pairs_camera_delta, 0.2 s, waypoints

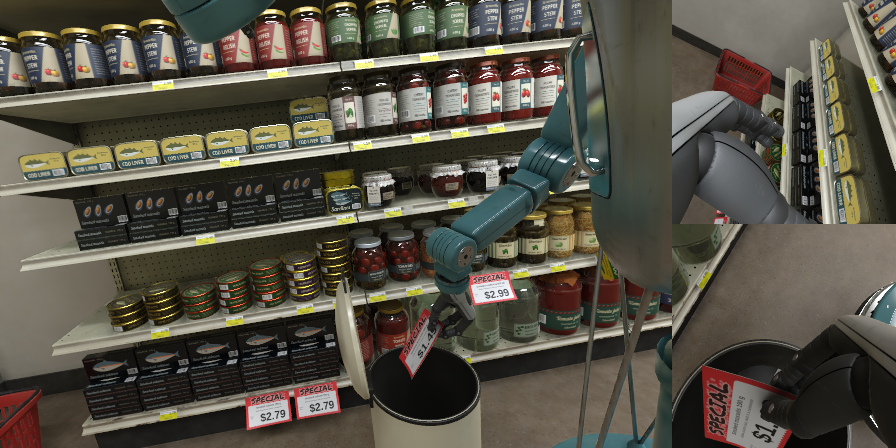R 223 232 711, -44 76 49, 89 44 12, 0, tips 16 39 124, 21 50 125, 4 52 125. L -102 -364 539, -8 11 99, 81 -56 13, 96, tips 15 12 123, 21 -106 124, 4 -106 125. Camera 872, -12 -97 -23

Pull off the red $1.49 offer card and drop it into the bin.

R: position x=+8 y=+36 z=-4 rotation rx=-3.4 ry=+2.5 rz=-4.4 thumb thumb_x=+1 thumb_y=+9 thumb_z=-3 index index_x=+0 index_y=-6 index_z=-2 middle middle_x=+0 middle_y=-3 middle_z=-1 | L: position x=+0 y=+0 z=+0
